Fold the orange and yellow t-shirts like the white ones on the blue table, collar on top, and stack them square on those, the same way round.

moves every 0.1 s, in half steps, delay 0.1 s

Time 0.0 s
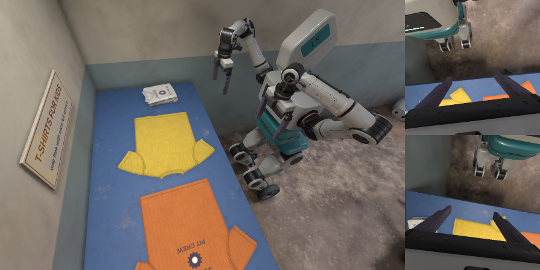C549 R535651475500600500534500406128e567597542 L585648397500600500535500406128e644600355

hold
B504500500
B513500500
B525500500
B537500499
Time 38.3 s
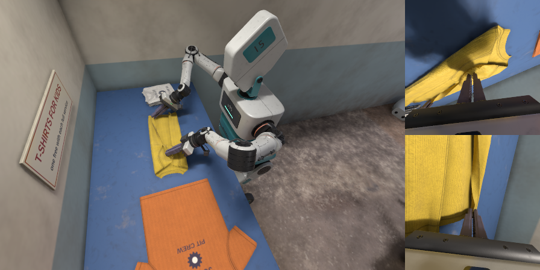C549 R438709464428567481435426482013e493644550 L469707396424565503481482404014e542621336

hold
hold
hold
R501502502505500489500 L507500502502500499500
R505504504508500477500e496474488 L514500502502500496500
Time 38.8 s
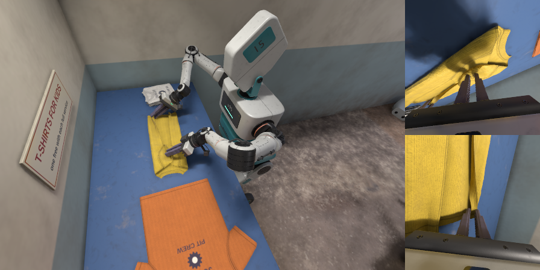C549 R438709464428567481435426482014e493644550 L469707396424565503481482404014e541621336

R507504502507500472500 L517500503502500493500
R508504501506502471500 L516500505501500492500
R508504501506502471500 L516500505501500492500
R508504501509500471500 L516500505502500493500
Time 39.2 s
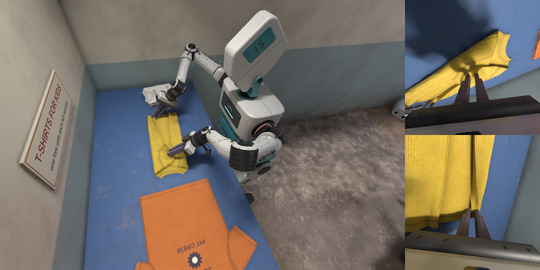C549 R439710465445582486421443479014e492638546 L473707397428569504480484403014e543619336

R508502501509500471500 L518498504502500493500
R510502503507500472500 L518500504501500494500
R515502504505500476500 L516500505501500494500e506486505
R521502505504500482500 L516500505502500493500
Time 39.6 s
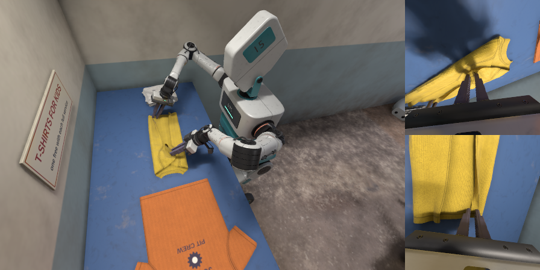C549 R441710465463593491411462476014e489636542 L477707398431572505479487403014e545617336

R524502505504500485500 L518500504502500493500
R525502507504500485500 L518500504502500493500
R522502506504500485500e498492494 L515500504501500492500
R522502506504500485500e498492494 L515500504500500493500
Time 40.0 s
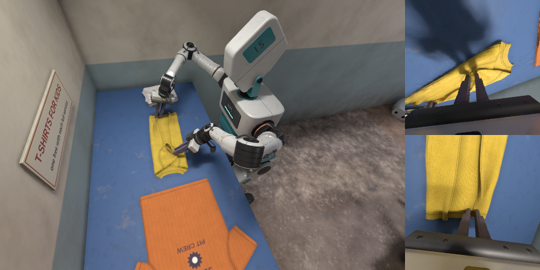C549 R446711467475597494407474475014e489635541 L480707399435575506479490403014e547615336

R524502505504500485500e497494492 L516500505501500494500
R522500506504500485500 L518498504502500493500
R514490505503500488500 L513486498502500489500
R507478502503500490500 L507474492500500483500
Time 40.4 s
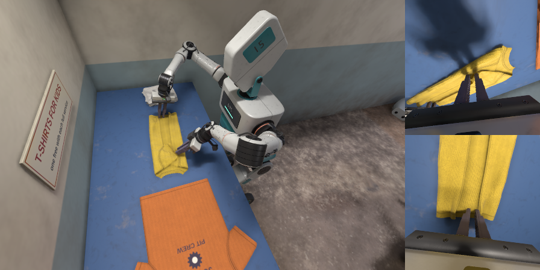C549 R451710468486599496404486474014e488634539 L484707400439579507478492403014e549612337

R504472502503500490500 L504468492500500480500
R503472500503500490500 L505466494501500482500
R503474500503500490500 L507466492501500482500e524482499
R503474500501500492500 L507468492501500482500
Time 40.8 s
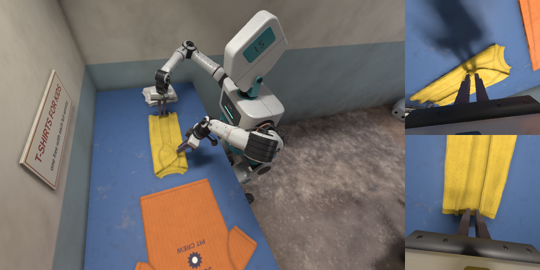C549 R452705468493600498404493474014e488632537 L485700398450586507477495403014e555606337

R503474500502500493500 L508468494501498482500
R504476499502500493500 L508470494501498482500
R503484500501500494500 L505482496501500487500
L502496499
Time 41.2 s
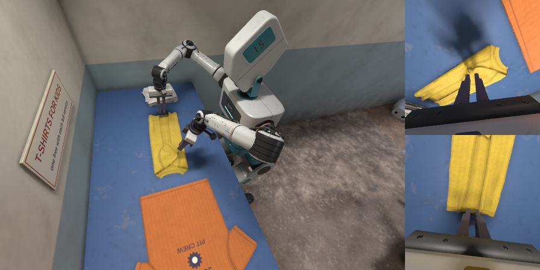C549 R453699468499600500403499474014e487630536 L487693397462592508478500403014e557607336

hold
hold
hold
R498510501500500500540 L500500500
R500520503502500499540
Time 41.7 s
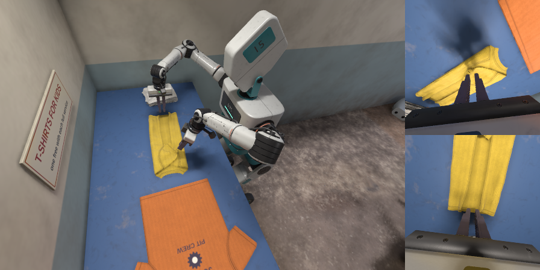C549 R453699468500600500403500474014e487630536 L487693397463593508478500403014e557607336

R501526504502500499540
R500526503500500500540
R498526504498500501540
R498526504500500500540
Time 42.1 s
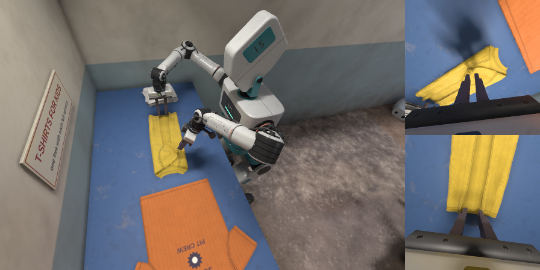C549 R453705469500600500403500474054e487633536 L487693397463593508478500403014e557607336

R500526503500500500534
R500524500e500500500
R500520500e499500498
R500514500
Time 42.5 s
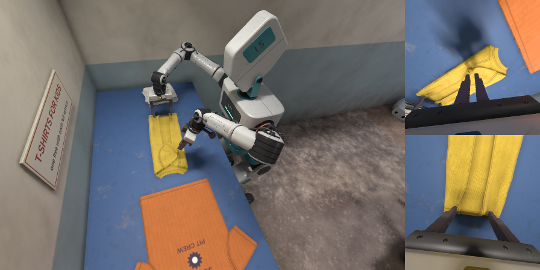C549 R453710470500600500403500474096e486634536 L487693397463593508478500403014e557607336

R500508500
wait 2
R500500500500500500490
R500502500
hold
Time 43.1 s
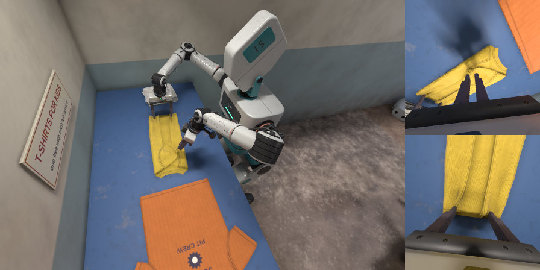C549 R453712470500600500403500474096e486634536 L487693397463593508478500403014e557607336

hold
hold
hold
R500500500500500500490
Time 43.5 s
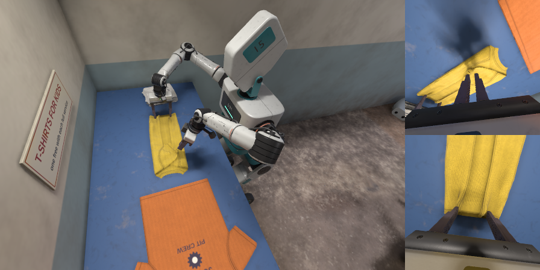C549 R453712470500600500403500474086e486634536 L487693397463593508478500403014e557607336

hold
hold
hold
R500500500500500500490
hold
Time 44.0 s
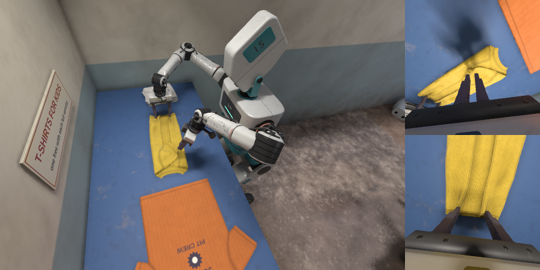C549 R453712470500600500403500474066e486634536 L487693397463593508478500403014e557607336

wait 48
R500500500500500500490
hold
hold
hold
hold
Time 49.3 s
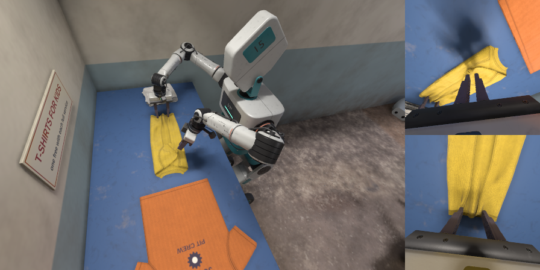C549 R453712470500600500403500474056e486634536 L487693397463593508478500403014e557607336

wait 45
R500502500500500500490
hold
hold
hold
hold
hold
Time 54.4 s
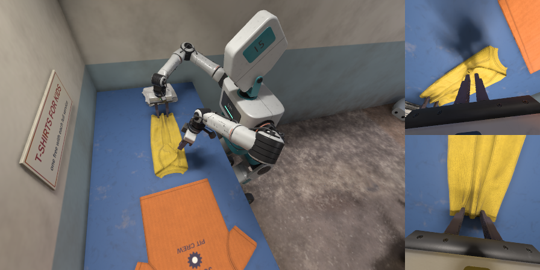C549 R453712470500600500403500474046e486634536 L487693397463593508478500403014e557607336

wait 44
R500500500500500500492
hold
hold
hold
hold
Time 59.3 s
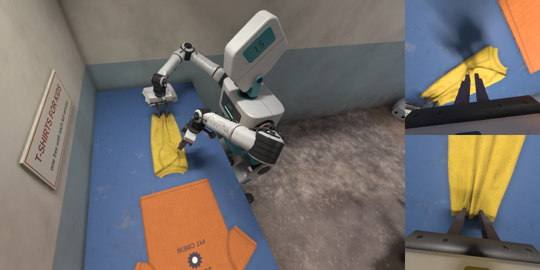C549 R453712470500600500403500474038e486634536 L487693397463593508478500403014e557607336

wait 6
R498504501
hold
hold
R500504500
hold
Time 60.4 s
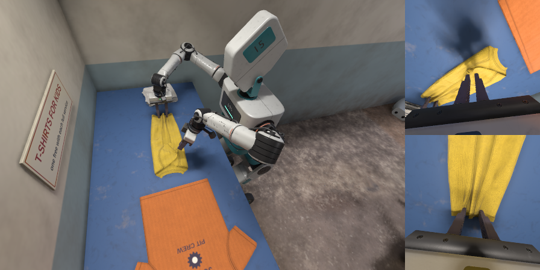C549 R453712470500600500403500474038e486635536 L487693397463593508478500403014e557607336

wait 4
R500500500500500500507
R500502500
hold
hold
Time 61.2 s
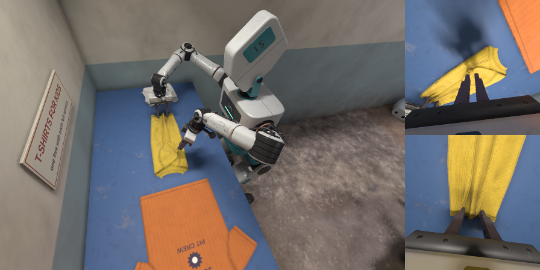C549 R453712470500600500403501474045e486635536 L487693397463593508478500403014e557607336

R500502500501500502509
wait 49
R500502500500500500508
hold
hold
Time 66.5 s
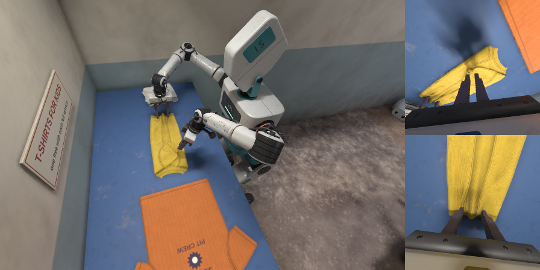C549 R453712470500600501403500474054e486634536 L487693397463593508478500403014e557607336

hold
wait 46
R503502500500500500508
hold
R500502500
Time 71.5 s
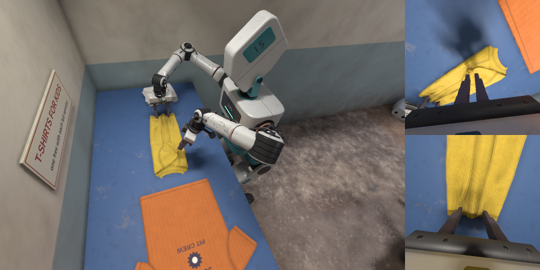C549 R453712470500600501403500474062e486634536 L487693397463593508478500403014e557607336

hold
hold
hold
R500502500498500501508
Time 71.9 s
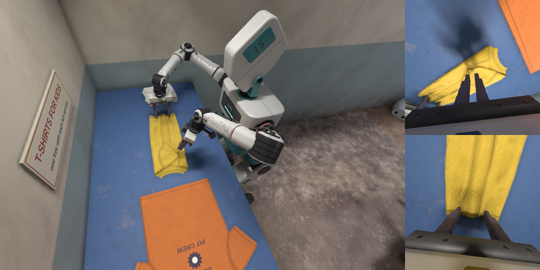C549 R453712470500600501403500474070e486634536 L487693397463593508478500403014e557607336

hold
hold
hold
R502504499499500498508
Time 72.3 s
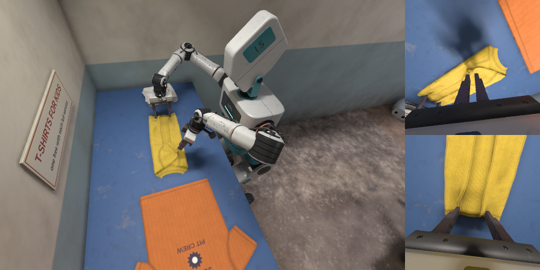C549 R453712470499600500403499474078e486635536 L487693397463593508478500403014e557607336

hold
R501502502
hold
hold
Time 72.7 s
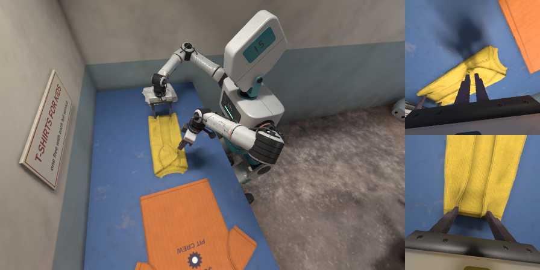C549 R453712470500600500403500474086e486635536 L487693397463593508478500403014e557607336

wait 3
R500482500 L498500511500502500500
R500464500 L498500521501502502500
R499460498501500502500 L498500528501502502500
R502466499503504500496 L498500531501504502505
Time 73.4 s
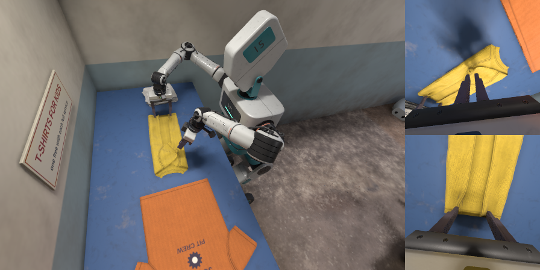C549 R453707470500600500403500474086e487633536 L487693400463592509477500403014e555606338

R500478500502512499500 L495502534501504502500
R496488498500518500491 L494502536500504503500
R493490498500522500500 L495500541500504503500
R493490498500524500495 L494500542501506502505e484490529
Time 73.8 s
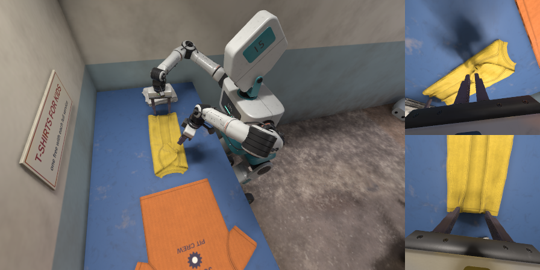C549 R452703469500600501401500484077e487631535 L486693407462592510474499404019e550605343

R490492497500526500500 L492500543502506503500e482492530
R488494497500528500495 L494500546502504503500e480494530
R485494496498528501500 L494502549502506503500e479496533
R482494496498528501494 L491502549501506502505
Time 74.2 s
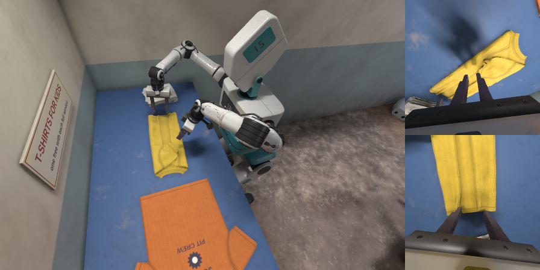C549 R450701469500600501400500505067e486630534 L484693418460591513470500405024e546603350

R481494494500530500500 L489502550501506502500
R481496494500532500495e495488484 L488502551501506504500
R481498494501532502500 L488502551501506504500
R482496496501532502494 L486502552502506503505
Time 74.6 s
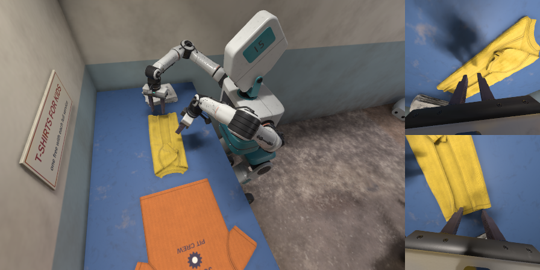C549 R446700468500600500404500528056e485628530 L481694429459590515466499406029e540603359

R484500495500532500500 L485502551502506503500
R485500496500532500500 L483502552502506503500e481504539
R488500497500532500500 L483504552502506503500e481506541
R488500497500532500495 L482506550501506502500e480510540
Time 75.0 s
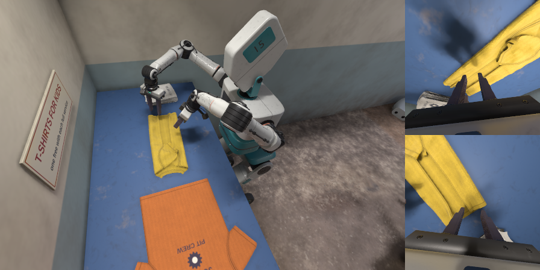C549 R442700467500600501412500548050e484628528 L478694439458589517462500407034e537604365

R489502495498532501500 L481508549501506502500
R489504495498532501500 L484510549502506503500
R490504497500530500500 L484512549502506503500
R492504496501530502495 L481512546
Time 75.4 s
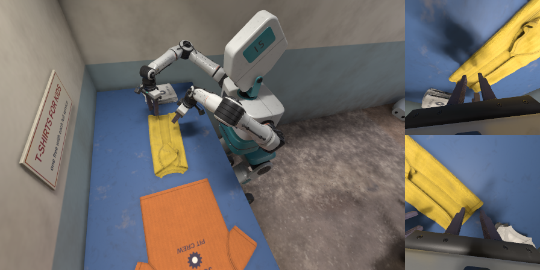C549 R440700466500600500427500569045e484628527 L475696450458588520458500409034e532607373

R492506496501530502500 L485512543501504502500
R492506496500528500500 L486512542501506502500e487514537
R493506498500526500500 L485512541501506502500
R493506498500522500500 L486512535501504502500
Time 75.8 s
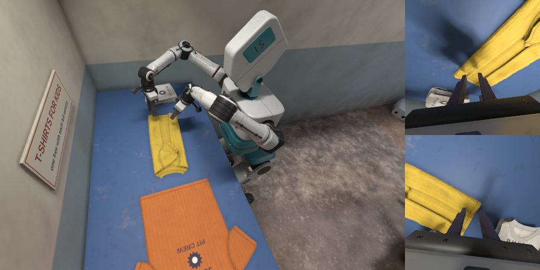C549 R438701465500600501447499585040e483628524 L470699461458588522454500411034e527612383

R496504498500512500500 L491508521e481530504
R500502500500504500500 Le473544480
R500500500 L500500500501500502500e470552470
Le472556471
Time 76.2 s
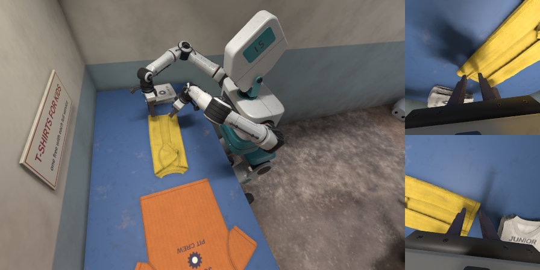C549 R437702465500600501454499589040e482628524 L469700465457587523453500412034e522621381

Le475560476
Le477564482
R500500500500502500494 L498500501e480560490
R499502498500510500500 L492504513501502502500e486542505
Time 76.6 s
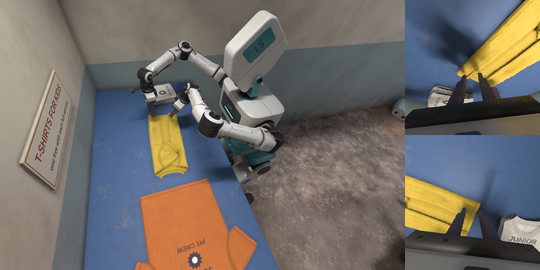C549 R437702465500600501454499589040e482628524 L469700465457587523453500412034e517634377

R496506498500518500500 L490510527
R496506498500520500500 L491512531501504502500
R496506498500518500500 L490512530
R496506498500516500500e501494494 L492510526498502501500
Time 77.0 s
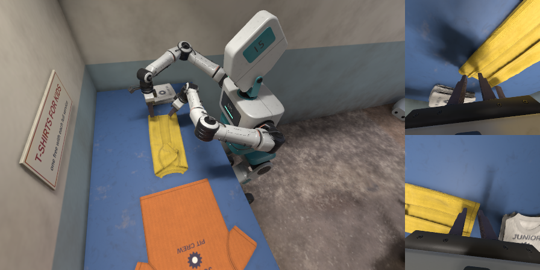C549 R437703464500600501466499594034e482628523 L467702470457587525451500413034e515638382

R497506500500514500500 L494508522498502501500
R499502498 L495504514501502502500
hold
L500500500
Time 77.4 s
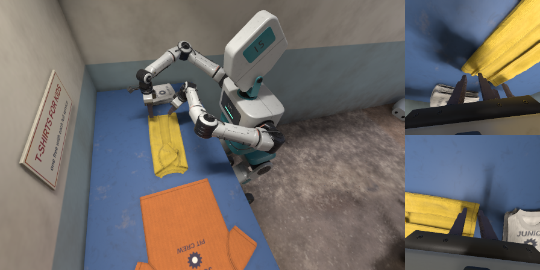C549 R436704464500600501473499596034e482627522 L465704474457587525450500413034e515639385

hold
R500502500500502500500 L500502500
R500508500 L500508500
R500516500 L500514500
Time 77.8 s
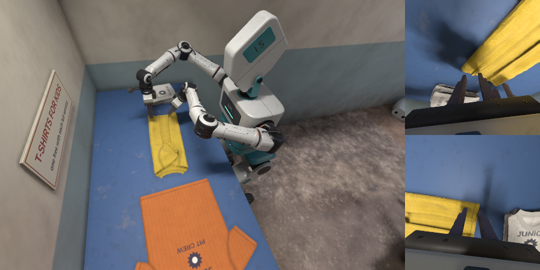C549 R436704464500600501474499597034e482627522 L465704474456586525450500413034e515639385

R499522498498500501500 L502518499
R500524497 L502520499
R500522497 L500520500
R500518497 L500516500
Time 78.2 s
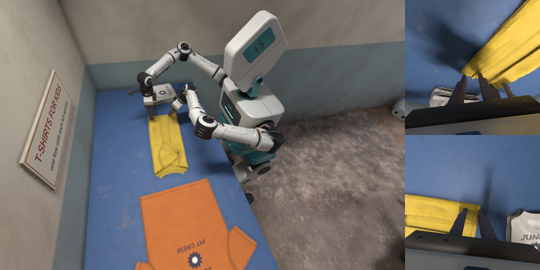C549 R436709463500600500474500597034e481629522 L466708474457586525450500414034e515642385

R499510498 L500510500
R499504498
L500500500
hold
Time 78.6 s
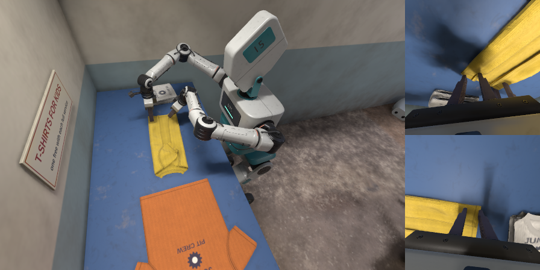C549 R436711463500600500474500597034e481630522 L466710474456586525450500413034e514642385

hold
R500502500 L500502500
R500506500 L498504501
R500508500 L497506502
R500508500 L497506502
R500508500 L498506501
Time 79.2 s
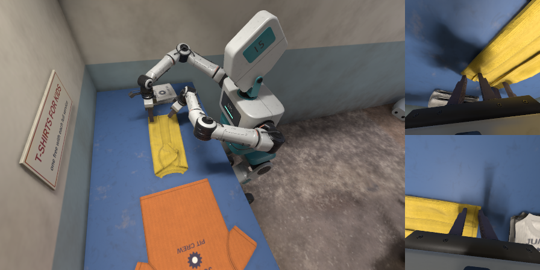C549 R436712463500600500474500597034e481630522 L465711474456586525450500413034e514643385

R501508502 L498506501
R501508502 L497508502
R500508500500500500494 L496506501499500498494
hold
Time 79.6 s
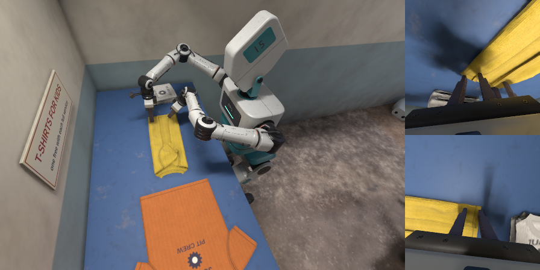C549 R436713463499600500474500597034e481631522 L465711474456586525450500413034e514643385

R500508500499500498490 L496506498500500500490
R500508497 L498508497
R502508496502500499493 L496508495500500500493
R502508496 L495508494
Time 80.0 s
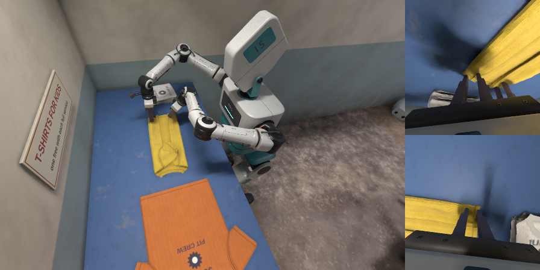C549 R436713462499600500474500597018e481631521 L465711474456586526450500414018e514643385

R502508496500500500495 L495508494499500498495
R501508494 L495508494
R501508494499500498493 L495510494499500498493
R502508493499500498493 L494510492497500500493
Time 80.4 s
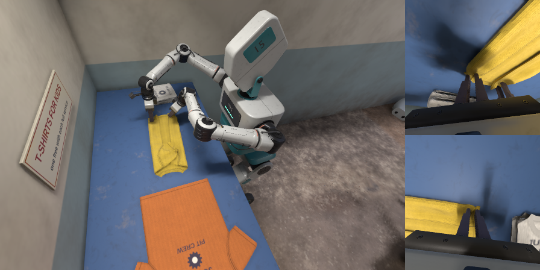C549 R436713461499600500474500597006e480631521 L464711473457586526449500414005e514644384

R502508493 L493510490
R502508493 L493510490
R502508493
L495510494499498498500
